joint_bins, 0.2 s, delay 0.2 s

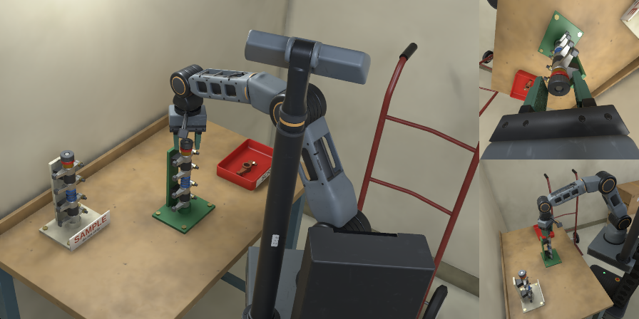R joints -50 25 83 0 72 41, 379 380 251, 0 0 -100, -16 99 0, 44. Torso joints 538. Base. Camera -984 293 1202, 81 -4 -59, 2 -100 8

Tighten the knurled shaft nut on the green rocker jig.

128 128 128 127 127 43 121 128 128 128 128
